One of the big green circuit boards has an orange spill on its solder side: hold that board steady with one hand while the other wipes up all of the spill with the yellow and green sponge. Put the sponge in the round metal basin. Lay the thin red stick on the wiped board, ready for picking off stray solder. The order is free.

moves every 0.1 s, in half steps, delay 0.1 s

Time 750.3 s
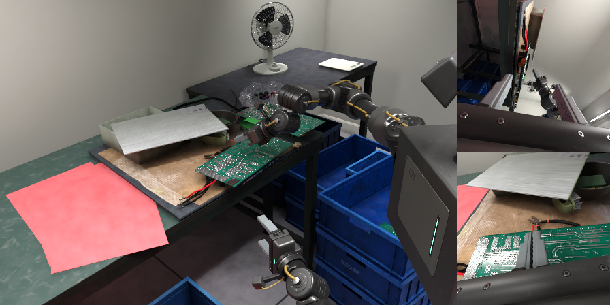C529 R502667574426549546553500585002e596634585 L515674461459499591500400499071e543687335

R526552495
R512532498
R504514498
hold
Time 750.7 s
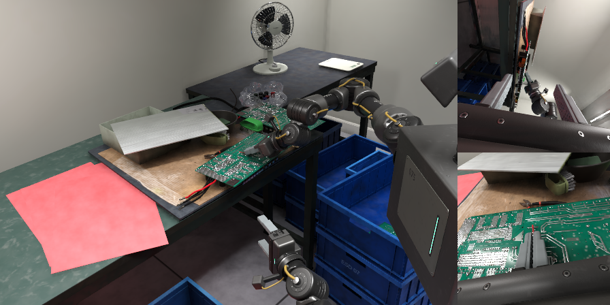C529 R508677573427550546553500585002e603633586 L514674461459499591500400500071e543687335

R500502500
hold
hold
hold
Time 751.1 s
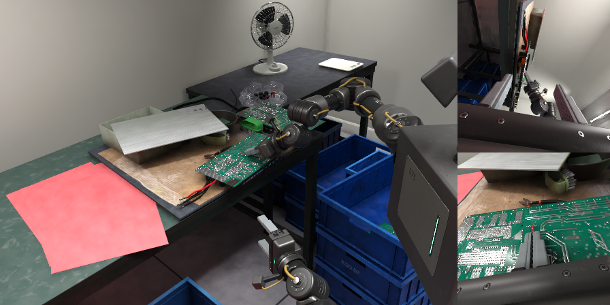C529 R509678572426550546553500585002e604632586 L514674461459499591500400499071e543687335

R500502500500500500520
hold
hold
hold
